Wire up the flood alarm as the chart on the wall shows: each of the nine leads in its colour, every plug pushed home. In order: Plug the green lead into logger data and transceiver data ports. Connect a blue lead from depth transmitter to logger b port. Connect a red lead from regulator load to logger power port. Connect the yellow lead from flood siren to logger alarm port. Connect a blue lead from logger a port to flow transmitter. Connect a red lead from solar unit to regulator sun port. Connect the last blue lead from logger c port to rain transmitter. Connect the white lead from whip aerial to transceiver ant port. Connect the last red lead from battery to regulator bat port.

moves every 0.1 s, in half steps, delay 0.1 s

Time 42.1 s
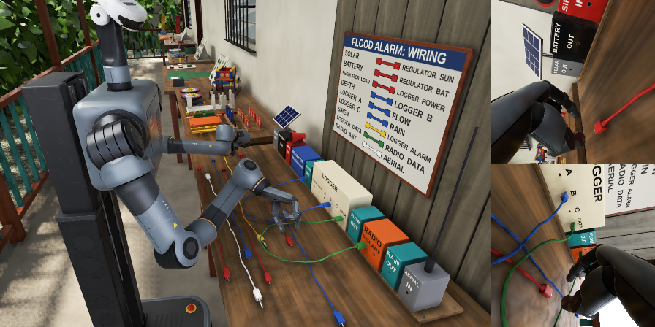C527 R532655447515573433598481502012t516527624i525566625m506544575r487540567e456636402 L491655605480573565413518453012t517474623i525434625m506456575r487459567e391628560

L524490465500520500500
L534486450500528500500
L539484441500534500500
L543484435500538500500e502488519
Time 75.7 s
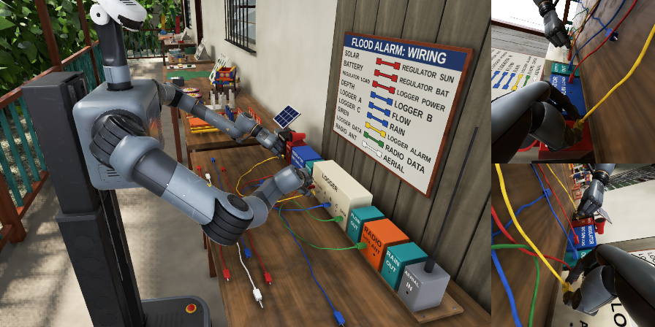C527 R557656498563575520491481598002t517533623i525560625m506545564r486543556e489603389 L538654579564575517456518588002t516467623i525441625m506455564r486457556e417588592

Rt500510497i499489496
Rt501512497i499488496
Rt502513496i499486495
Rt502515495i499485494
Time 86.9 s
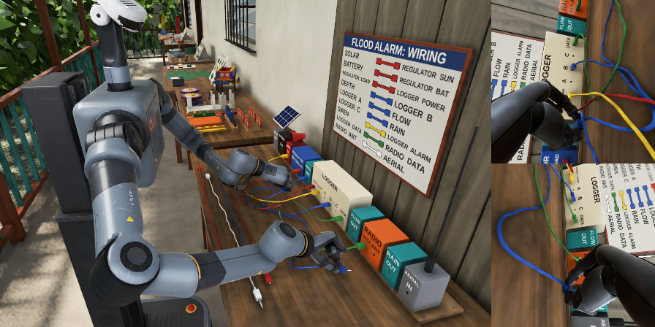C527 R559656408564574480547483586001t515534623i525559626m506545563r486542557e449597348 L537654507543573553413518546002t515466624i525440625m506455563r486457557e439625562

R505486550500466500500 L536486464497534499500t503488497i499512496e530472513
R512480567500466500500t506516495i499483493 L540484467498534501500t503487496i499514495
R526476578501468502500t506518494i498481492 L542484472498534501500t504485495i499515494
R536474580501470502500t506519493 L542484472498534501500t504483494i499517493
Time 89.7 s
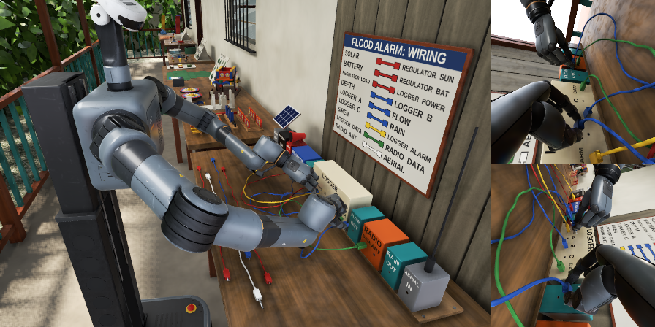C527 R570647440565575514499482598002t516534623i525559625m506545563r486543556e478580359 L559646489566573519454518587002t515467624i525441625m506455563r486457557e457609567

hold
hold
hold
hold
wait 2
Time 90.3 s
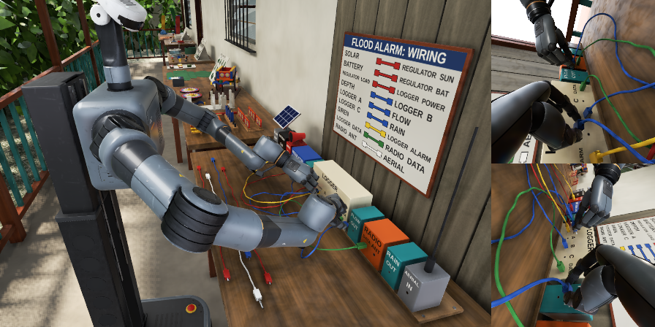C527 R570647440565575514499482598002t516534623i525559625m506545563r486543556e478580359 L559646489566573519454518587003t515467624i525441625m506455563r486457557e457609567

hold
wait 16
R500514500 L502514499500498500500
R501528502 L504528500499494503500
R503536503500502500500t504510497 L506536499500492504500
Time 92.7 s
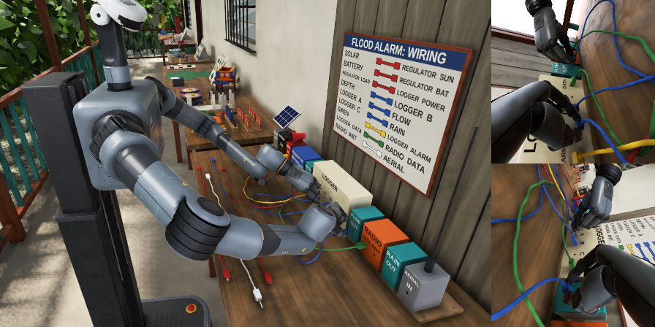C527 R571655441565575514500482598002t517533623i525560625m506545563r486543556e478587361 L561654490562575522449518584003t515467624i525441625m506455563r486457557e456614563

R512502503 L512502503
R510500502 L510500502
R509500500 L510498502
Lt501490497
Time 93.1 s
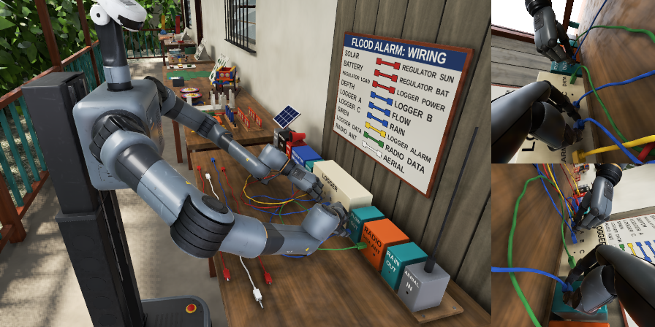C527 R574655442565575514499482598002t517533623i525560625m506545563r486543556e480587363 L563654490562575522449518584003t515467624i525441625m506455563r486457557e458613562

Rt502512497i499488496 Lt501488496i499511496
R504500500t502514496i499486495 Lt502486495i499513495
R504500500t503516495i499485494 Lt503484495i499515494
Rt503517494i499483493 Lt504483495i499516494
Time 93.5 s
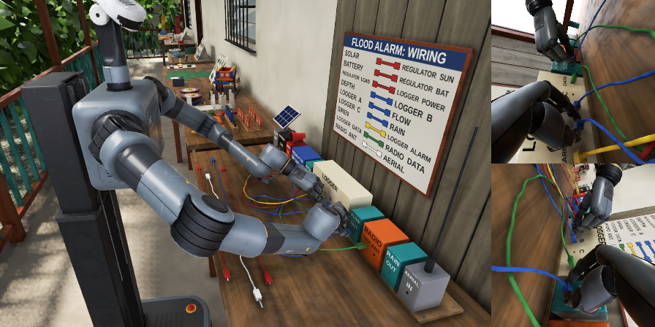C527 R574655442565575514500482598002t516534623i525559625m506545563r486543556e480587364 L564654490562575522449518584002t514466623i525442625m506455563r486457557e458613562

Rt503519494i498481493 Lt504481494i499518493
Rt504520493
Ri498481492
Rt505519493
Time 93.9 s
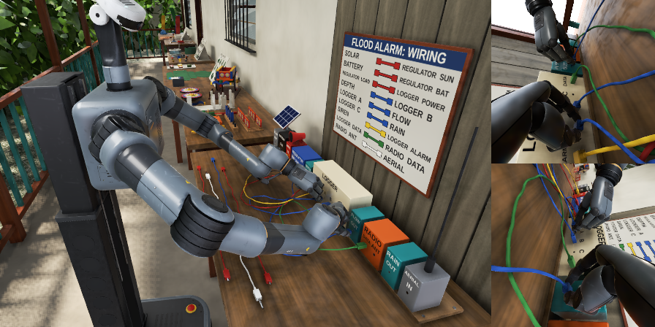C527 R574655442565575514500482598001t515534623i525559626m506545563r486543556e480587364 L564654490562575522449518584001t513466623i524442625m506455563r486457557e458613562

Rt505523491i498478490r500500501 Lt506478492i499520491
R507502501501504497500t506528488i498473487 L507504501501498497500t507472489i498525487
R512504501501506497500t506529488i498472486 L511508504500494496500t507472488
R517506503 L516508506
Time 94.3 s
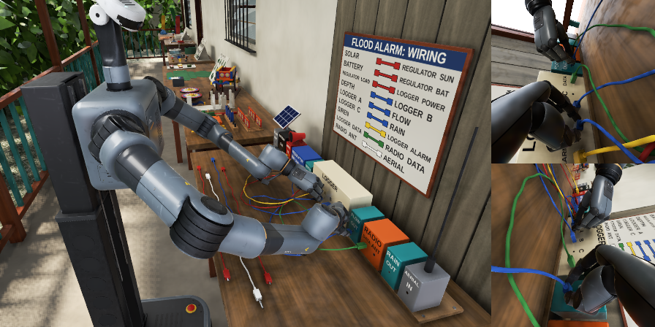C527 R574655442566574513501482598001t515535623i525559625m506545563r486543557e480588364 L564655490563574523448518584001t512466623i524443625m506455563r486457557e458613561

R520506506500502500500t508528488 L519506509501496497500i498525487
R522502505500502500500 L524504509
R526504504 L526506510
L526506510
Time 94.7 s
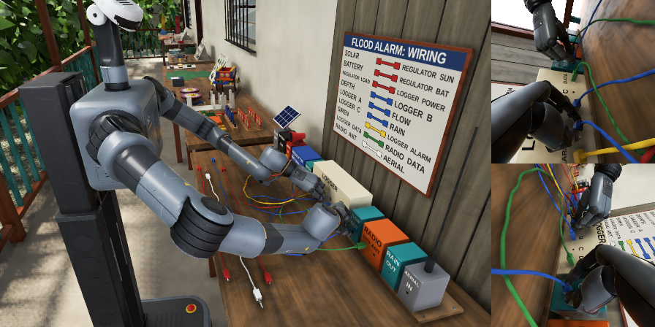C527 R575655442566574512503481598000t515535623i525558625m506545563r486543557e481589365 L565655490563573525446519582000t512466623i524443624m506455563r486457557e458615559

R522504505 L523506512
R517504503
Rt506527489i498471485
L516506511
R514504502t503516495i499483493 L513504510t505484495i499515494
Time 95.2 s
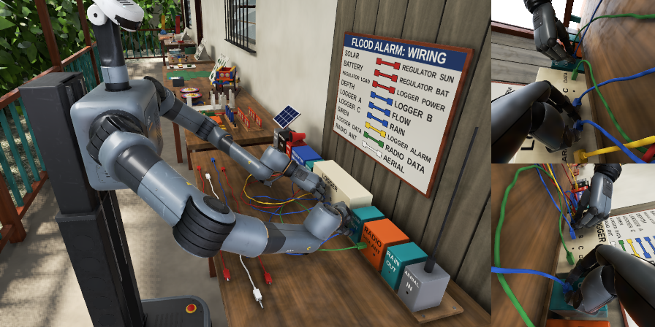C527 R576655442566574512503482598000t514535623i524558625m506545563r486543557e481589366 L566655491563573525446519582000t512466622i524443624m506455563r486457557e458615559

R507502501t501502500i500499500 L507502506t501499500i500501500
R503500501t500499500i500501500 L503502503t500501500i500499500
R500500500t500499500i500502500 L501500502t500502500i500499500
R497498499t501499499i500502499 L497498499t500502500i500499500
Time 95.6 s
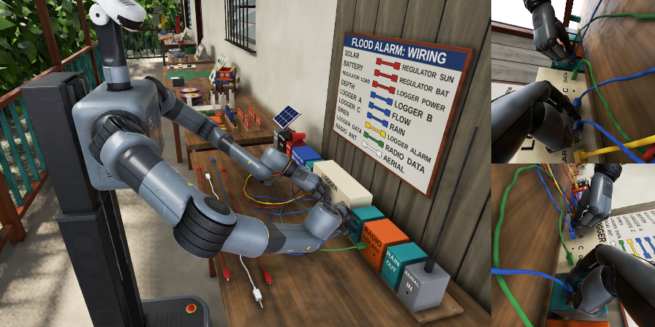C527 R576655443566574512503482598004t514532623i525560626m506545563r486543557e481589365 L566655491563573525446518582003t511468623i525440625m506455563r486457557e458615559

R495494498t501499500i500503500 L496494500t500502500i500499500
R493486499t502494500i501507500m500499504r500499503 L493484499t502506500i501494499m500501504r500501503
R485472496t502493500i500505500m500500506r500499505 L485470496t504505500i501493499m500501507r500501505
R474462490500504500500t502496500m500500506r500499505 L471460500500498500500t504504501m500502507r500501505e498480525
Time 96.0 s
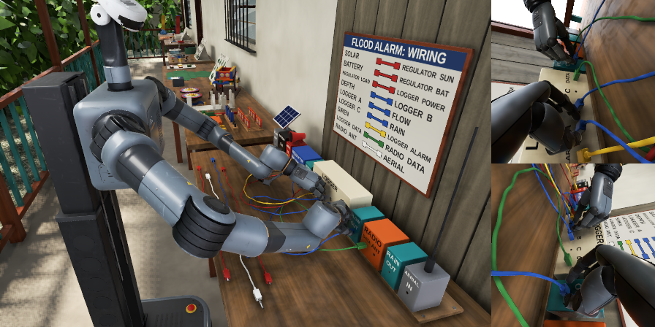C527 R575653442566574512503482598009t515529623i525565625m506544565r486543558e480588364 L565653491563573525446518582008t512471623i525437625m506456566r487458558e458615560

R461458487500508500500m500500506r500499505 L453456512500492500500i500498501m500500506r500501506e484484533
R451466485500516500500m500499505r500499504 L441464529500484500500t502500501m500500505r500501505e465500533
R448486482500526500500m500499504r500498504 L432486548501472502500t501500500r500501504
R452502480500534500500 L429504562501464502500
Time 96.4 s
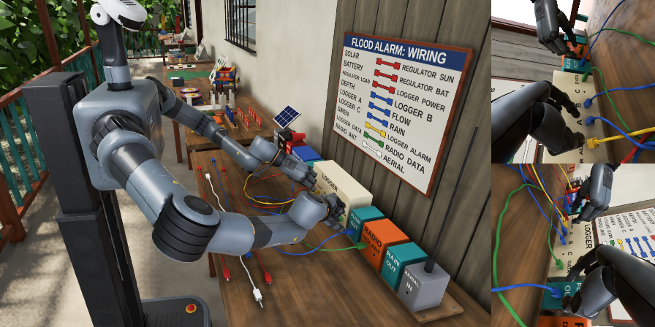C527 R566646439567574506512482598013t517526623i525566625m506544573r487541565e474583357 L554644495561573530439519577013t516474624i525433625m506457574r487460565e454613566

R453508479500536500500e455528478 L429510567500462500500
R453508479500536500500m500500501 L429512567500462500500
R455508478500536500500 L429512567502462499500
R455510478499536498500 L429512567503462501500
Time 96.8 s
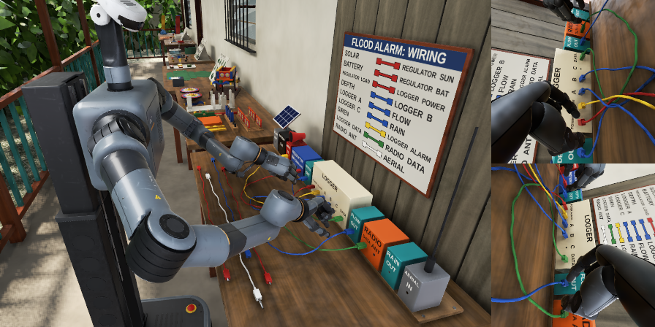C527 R555647433565574486540482590012t517526623i525567625m506544575r487540566e462590351 L536647511549573547419519555012t516474623i525433625m506456575r487460566e437619571

R453510479499536498500 L431510566503462501500e447508513
R453510479498536501500 L431510566502460499500e447504513
R455510478498536501500 L430510569500460500500
R456510480500536500500 L430512569501462502500
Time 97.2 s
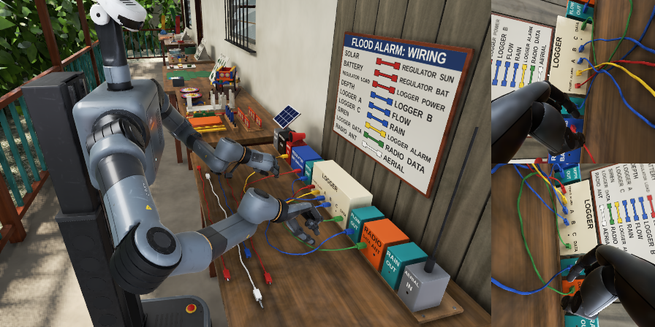C527 R546649428560574470560482578012t517526623i525567625m506544575r487540566e458593350 L522648524536573558408519533012t516474623i525434625m506456575r487460566e427619574

R453510479500538500500 L430512569503462501500
R453510477498538501500 L429512567503462501500
R455510478498536501500 L429510567503462501500
R455510478498536501500 L430510569502462499500e448490510
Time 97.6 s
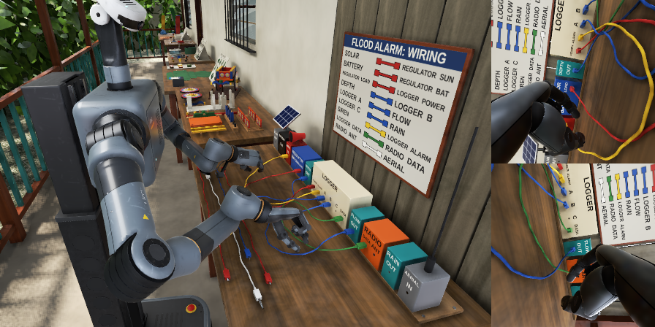C527 R536651422550574455579482558012t517526623i525567625m506544575r487540566e454599351 L506651538519573566402519507012t516474623i525434625m506456575r487460566e415619576

R454512477498536501500 L431512570500462500500e450484511
R453512479498536501500 L429512571501460502500
R453510479498538501500e493534518 L428512569503460501500
R455510478498538501500e493534518 L431510566503464501500
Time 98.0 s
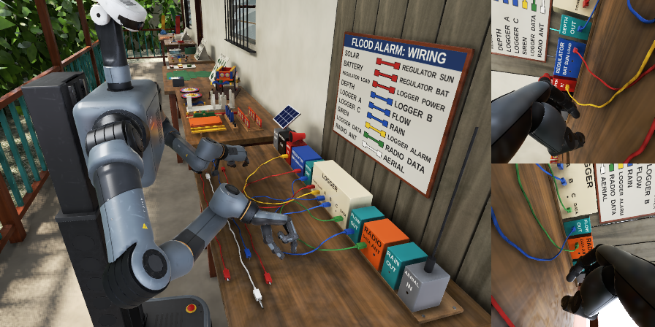C527 R525653417536574443592482535012t517526623i525567625m506544575r487540566e451606353 L490653553500573568404519480012t516474623i525434625m506456575r487460566e403616578

R457512478498536501500e491534519 L435510564501466502500
R458512479498534501500e488532518 L444508556501470502500
R462510480498530501500 L458506543503476501500
R473508484498524501500 L473504527503484501500
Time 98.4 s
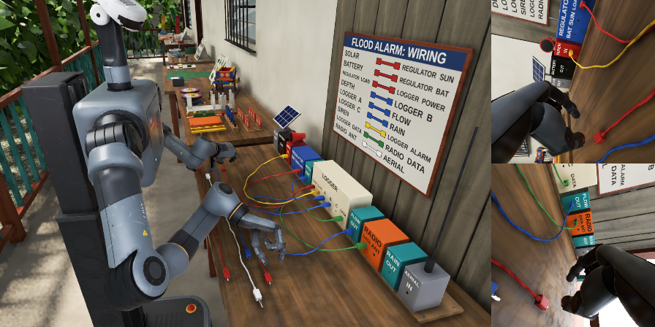C527 R515655411520574435598482509012t517526623i525567625m506544575r487540566e449613357 L476654566484573566411519458012t516474623i525434625m506456575r487460566e392611579

R488504492 L488504512
L497502503500498500500
R501500502500500500500
hold
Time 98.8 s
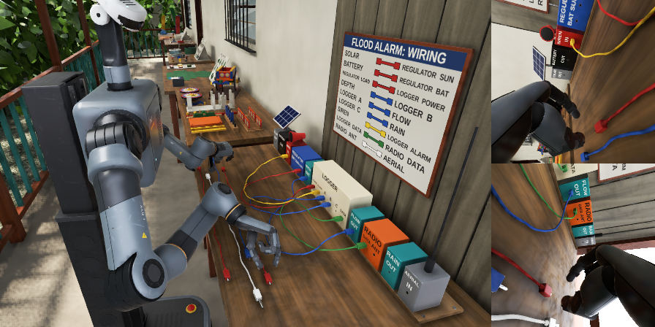C527 R513655409515573434598482502012t517526623i525567625m506544575r487540566e447615358 L473655568481573566413519454012t516474623i525434625m506456575r487460566e390610579

hold
hold
L499500498
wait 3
R500518500 L501516502
R500534500500498500500 L503532503
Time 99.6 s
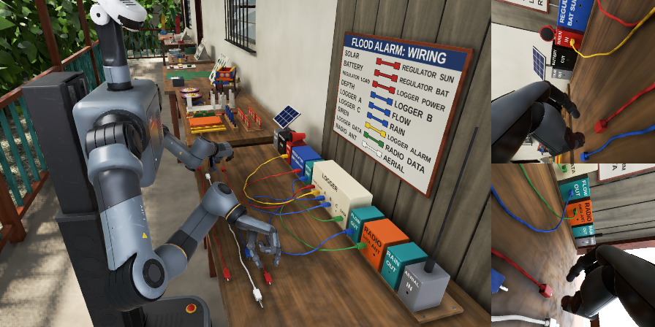C527 R513655410515573434598482502012t517526623i525567625m506544575r487540566e447616358 L473655568481573566413519454012t516474623i525434625m506456575r487460566e390610578

R499540498 L503540503
R499540498 L501542502
R498534501 L500534500
R498524501 L500524500
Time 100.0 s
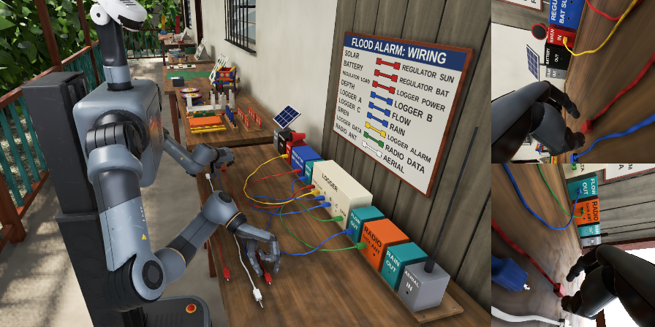C527 R513663409515573434598482503012t517526623i525567625m506544575r487540566e446617359 L473663568481573566413519454012t516474623i525434625m506456575r487460566e390613577

R500512500 L500514500
R499508498 Lt501500500
Rt502499501
Rt503499501 Lt503501501
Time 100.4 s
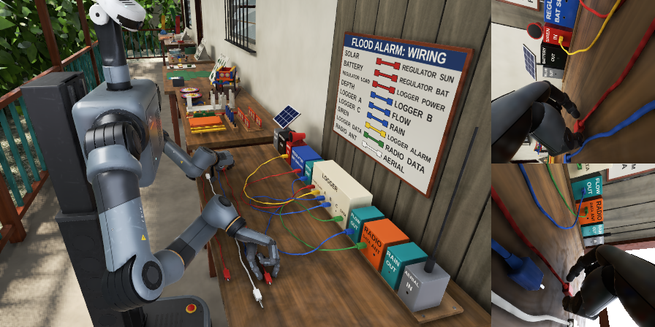C527 R512666410515573434598482503011t515527623i525567625m506544575r487540566e445618360 L473666568481573566413519454011t515473623i525434625m506456575r487460566e390614576

Rt503501501i500497500 Lt503499501i500504500
Rt502504501i499494500 Lt502496501i499506500
Rt502504500 Lt502495500i499506499
Rt502505500i499494500 Lt502494500i499507500
Rt502506500i499493500 Lt502494500i499507500
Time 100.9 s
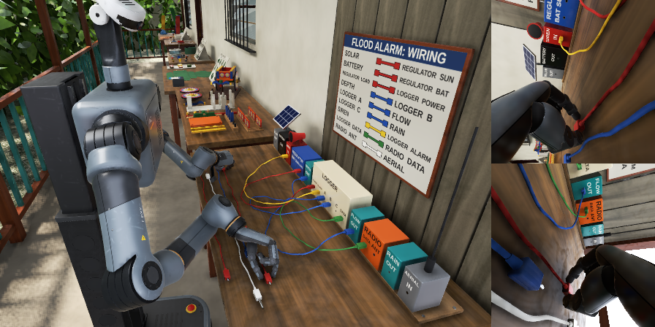C527 R512666410516573434598481503007t515530624i525563626m506544575r487540566e445618360 L473666568481573566413519454007t515470624i525438625m506456575r487460566e390614576

Ri499492499 L498504501t501495500i499507500
Rt501501500i500495499 Lt501497499i499505498
Rt501505498i499491497m500500499r500500499 Lt501492497i499510495m500500498r500500498
Rt502510497i499486495m500500497r500500497 Lt502487495i499515493m500500497r500500497
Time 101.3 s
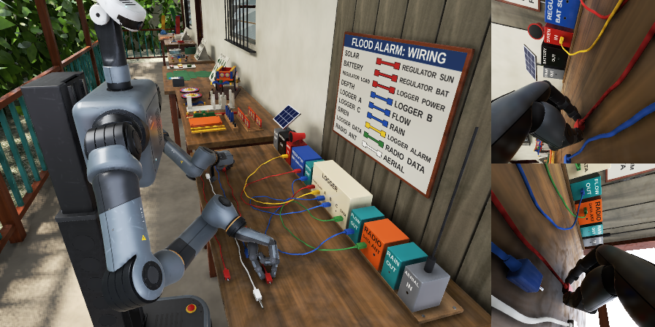C527 R513666410516573434598481503003t516532624i525561626m506544575r487540566e445618360 L474665568482573566413520454003t516468624i525440626m506456575r487460566e390614576

Rt502513495i499483493 Lm500500497
R497504497t502512496m500500497r500500497 L497502499m500500497r500500497
R496492500t503513496i499483493m500500497r500500497 L498490496m500500497r500500497
R495478504m500500497r500500497e509494496 L499476492i499515495m500500497e505494506
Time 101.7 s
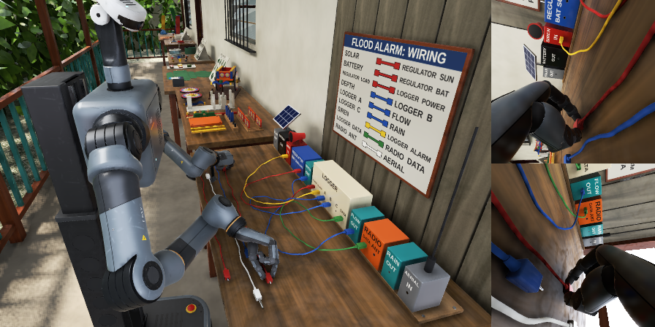C527 R513666410516573434598481503001t515534623i525559625m506544571r487540563e445618360 L473665568481573566413519454001t515466623i525441625m506456571r487460563e390614576

R499466507t504511497i499487495m500500497r500500497 L502466490t503490498i499512496m500500497r500500497
R500468509t503508498i499491497m500500497r500500497 L503468492t503494499i499508498m500500497
R499480507t503506499i499492498m500500497r500501498 L502478495t503495499i499507498m500500497r500499498
R499492503t503507499m500500497 Lm500499498
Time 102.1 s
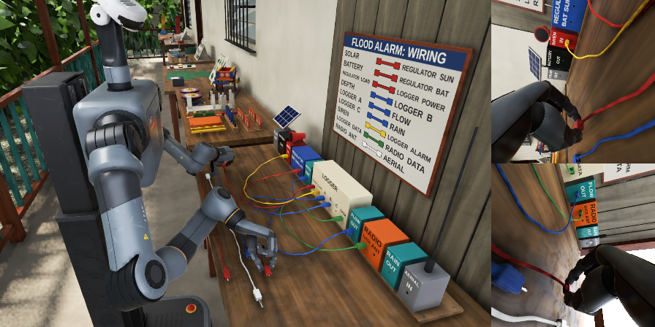C527 R512660411516574434598482503002t515533623i525559625m506544568r487540559e447617360 L474659566481573566413519454002t515467623i525441625m506456567r487460559e391613577

Rm500501498r500502500 Lr500499499
Lr500499500
hold
hold
R516500512500494500500t502510497i499490496r500500499 L514500507500508500500t502492498i499509497r500499499
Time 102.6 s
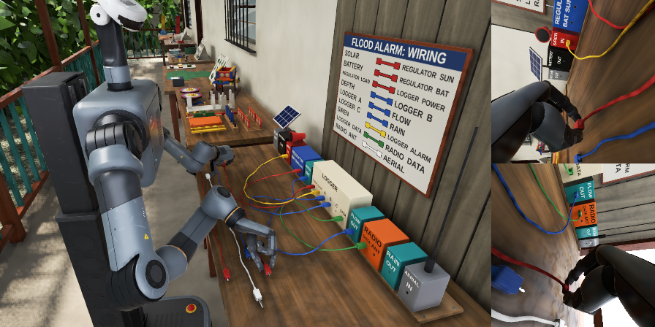C527 R512659412515573434598482503003t515532624i525559626m506545565r487542559e447617360 L474659566481573566413519454003t516468623i525441625m506455565r487458559e391613577

R534500527500486500500t503510497m500500499 L530500513500518500500t502491498m500500499
R552500542500480500500r500501498 L541500519500526500500r500499498
R563500557500474500500 L548500520500530500500t502490497i499510496
R563498573500470500500t503511497i499489496m500500499e550500528 L549500522500530500500t503488497i499512496m500500499
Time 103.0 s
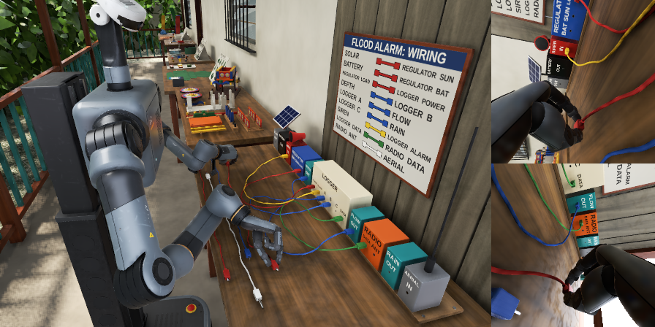C527 R519659417521573435598482512002t515533624i525559625m506545564r487542558e451618362 L480658569489572568408519464003t515467623i525441625m506455565r486457558e392609580

R556498587503468501500t503513496i499487495e552502534 L547498527499532498500t503487496i499513495
R541496596503466501500t503515496i499485495e546506539 L544498531499532498500t504485495i499515494
R524496603500466500500t504516495i499483494e539508544 L544498535498532501500t504483495i499517493
R514494605502466499500t504518494i498482493e536508545 L541496538498532501500t504482494i498519492
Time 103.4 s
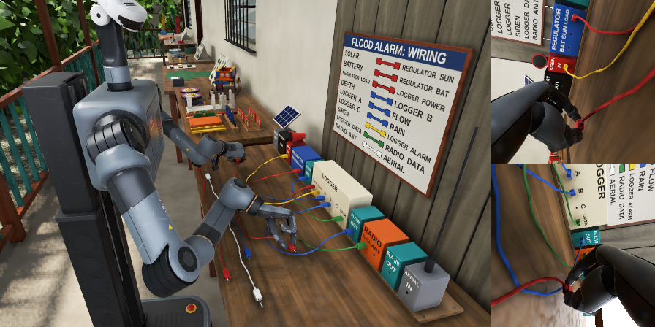C527 R531659435535574442593483534002t515533623i525559625m506545564r486543557e462619370 L491658575505572569403519487002t515467623i525442625m506455564r486457557e394599586

R509494608502466499500t505519493i499480491e534508546 L538496540499532498500
R505494605502468499500e534506546 L533494544499532498500
R505492605502468499500e535502548 L532492547500532500500
R506494607501466502500t506519494e533500549 L530492548500532500500
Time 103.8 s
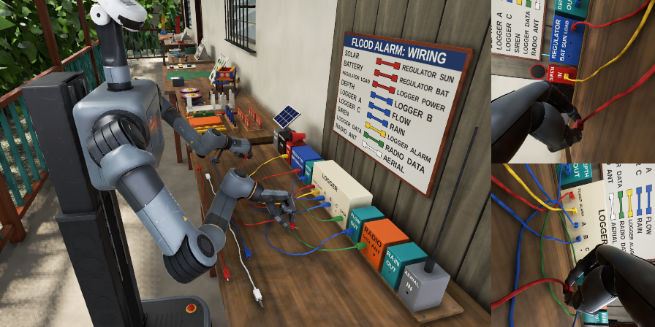C527 R534658459548573452582482555001t514534623i524558625m506545563r486543557e470621381 L500657584521572566402519510001t514466623i524442625m506455564r486457557e395585591

R508494606501466502500e531496550 L531492550499532498500
R508492606502466499500e532494551 L529490550497532499500
R507490604502468499500e532490551 L528488549497532499500
R509490603503466501500 L529488544500532500500
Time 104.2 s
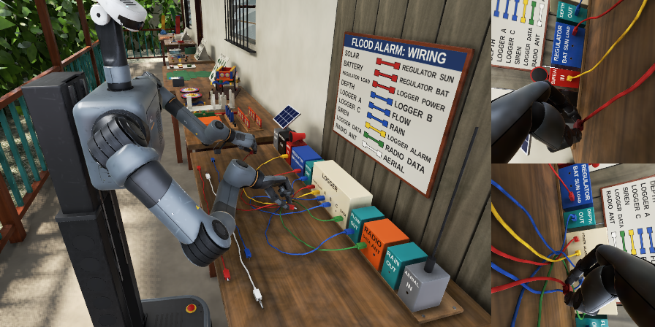C527 R536656482558574465566482573001t514533623i524558625m506545563r486543557e477620393 L507655595536572559408519533001t514466623i524442625m506455564r486457557e394577592

R512488604503466501500 L527488545500532500500
R512488604500466500500 L526490543500530500500
R511486603500464500500e529474555 L522490540500530500500
R513484604503464501500e530470557 L524488540498532501500t507482494e518576477
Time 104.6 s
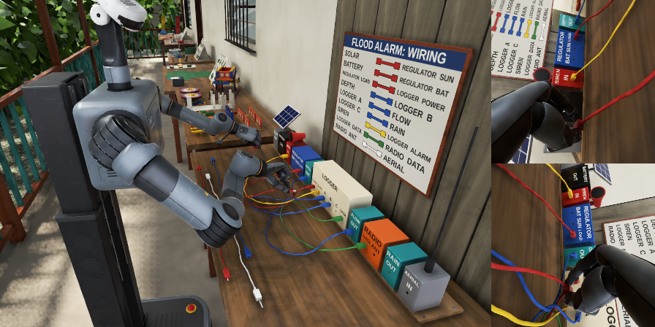C527 R538654506565574480546483587001t514533623i524558625m506545563r486543557e483617406 L513653604548573549417518553001t514466623i524442625m506455564r486457557e389591588

R515484603503464501500e526470558 L525488537498532501500
R515484603503464501500e522468563 L527486536500532500500
R515482601503466501500e519464566 L527484536500532500500
R513484593501468502500 L527486536500530500500
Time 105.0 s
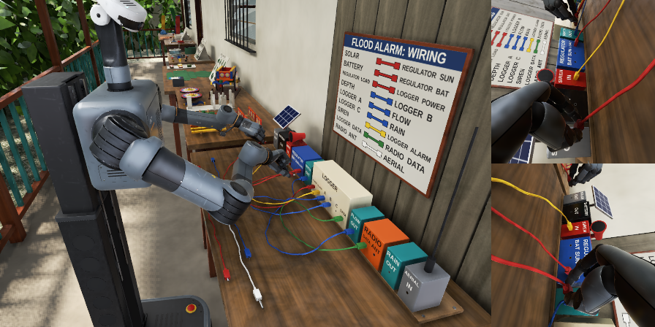C527 R541651529567574498522482596001t514533623i524558625m506545563r486543557e488611419 L519650613558573536432518571001t515467623i524442625m506455564r486457557e396603585

R513486582500472500500 L527484536500530500500
R512490560502478499500 L522486530498526501500
R507492541503484501500 L516488521500518500500t505485495i499516493
R504494518 L509492511500510500500t504491497i499511496
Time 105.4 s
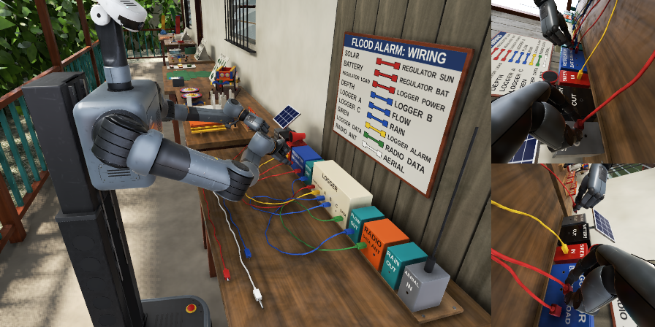C527 R543648547567574512502482598001t514533623i524558625m506545563r486543557e490603432 L524648619564573522450519584002t515467623i524442625m506455564r486457557e411603587

R500498504t507517495i499484494 Lt504492498i499509497
Rt507511497i499489496
Rt506510498i499491497
Li499509497
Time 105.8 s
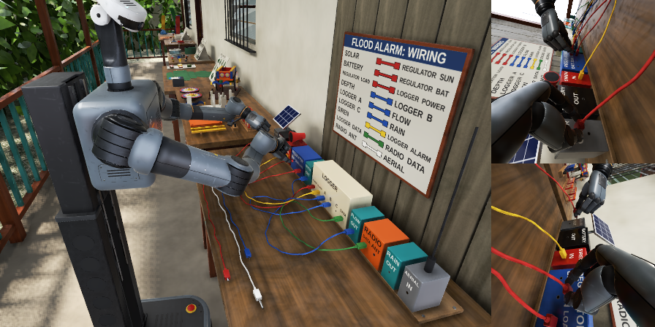C527 R543647550566574515499482598002t516533623i524558626m506545563r486543557e490602435 L525647621565573519454519587003t516468623i525442625m506455564r486457557e415603587

hold
hold
R502520499500496500500 L502522499501502502500
R504540498500492500500 L504542500501504502500
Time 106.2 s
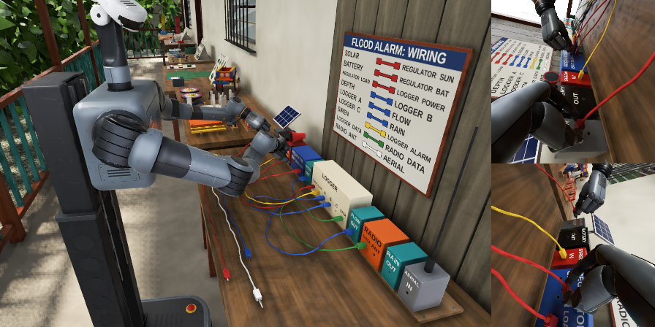C527 R544647550566574515499482598003t517532624i525559626m506545563r486543557e490602435 L525647621565573519454519587003t516468623i525441625m506455564r486457557e415603587

R512540501500492500500 L512540501499504503500
R519526503 L519524503
R517512503501498502500t502511497 L517512503
R512502501 L512504503
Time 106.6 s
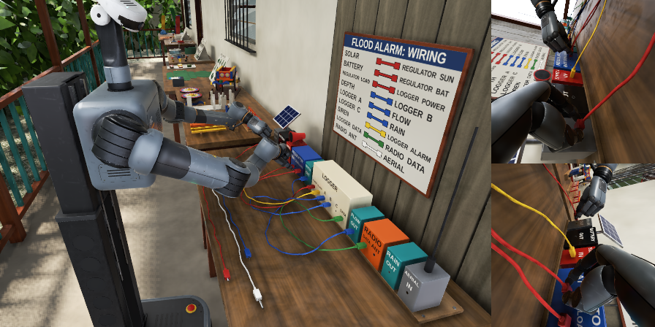C527 R546655551565574518494482598003t517532624i525559626m506545563r486543557e488604437 L528654621565574517456519588003t516468623i525441625m506455564r486457557e421605585

R511500500500500500500 L510500502
R513502499t502513496i499488496 L511500500
Rt502514495i499486495
Rt502516495i499484494 Lt501489497i499511496
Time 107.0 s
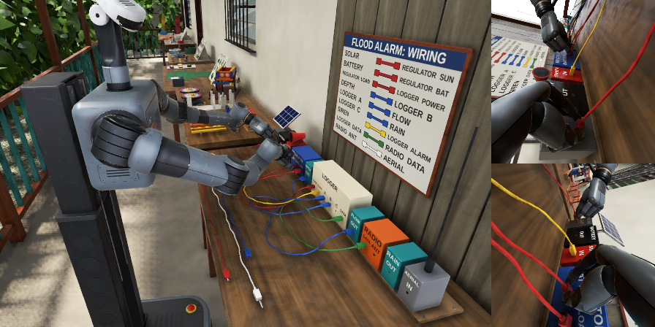C527 R547655551564574518494481598003t517533624i525559626m506545563r486543557e488603439 L530655621565574517456518588003t517468624i525441625m506455564r486457557e424606585

R510502498t502518494i499482493 L505502502t501487496i499512495
Rt502519494i498481492 Lt502485495i499514494
Rt502520493i498480491 Lt503484495i499515494
Rt503520493 Lt504482494i499517493
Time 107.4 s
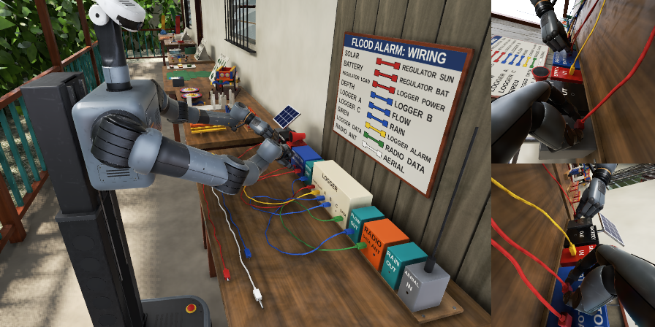C527 R548655551564574518494481598002t516533623i524558626m506545563r486543557e488603439 L530655621564575517455518588002t515467623i524442625m506455564r486457557e425606585

Ri498481492 Lt504481494i499518493
hold
R509504500499504498500t506527489i498475488 L506502499500498500500t505475490i498524488
R512506501499508498500t506529488i498473486e494500511 L510504498501494497500t505473489i498526487
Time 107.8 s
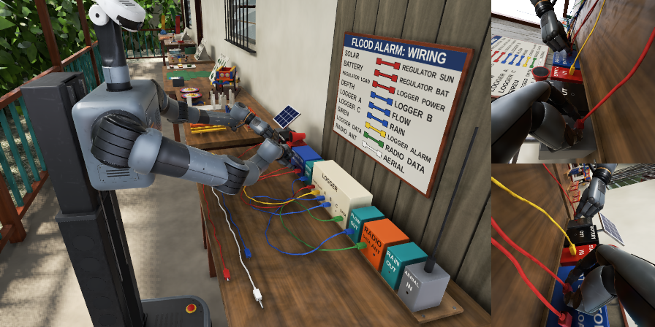C527 R548655551564574518494481598001t515533623i524558625m506545563r486543557e487604439 L530655621564575517455518588002t515467623i524442625m506455564r486457557e424606585

R516506502499510498500i498472486e493498514 L513504499501492497500t506472488i498527486
R522506499e497496512 L517506499
R525510497500504500500e499492512 L522506501500498500500t507473489
R530508498e501488513 L525504502500498500500
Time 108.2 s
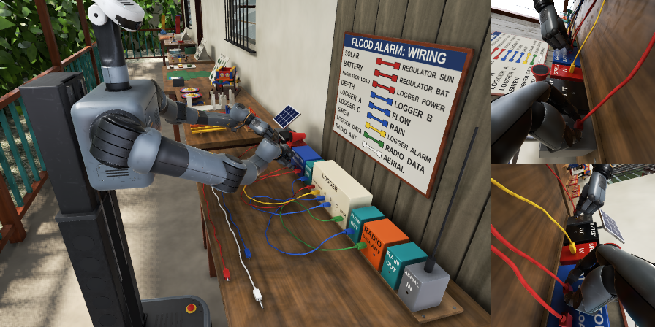C527 R548655551566574515498482598001t514534623i524557625m506545563r486543557e487603441 L530655621564574520452518586001t514466623i524443625m506455564r486457557e424606584

R530506500e501490513 L523504503
R525508497 L522506501
Rt506528488i498472485
hold
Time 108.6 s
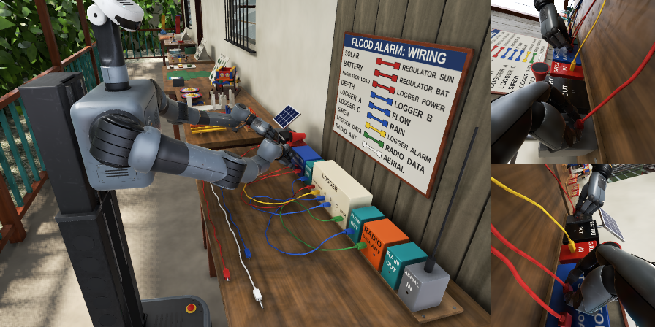C527 R549655552566574515499481598001t514534623i524557625m506545563r486543557e487602442 L532655621564574521451518585001t514466623i524443625m506455564r486457557e425606584

hold
R515504495t503516495i498484493 L509502500t504484495i499515494
R507502497t500502500i500498500e506494495 L502502499t500498500i500501500
R504500498t500499500i500501500e508490494 L500500500t500501500i500499500
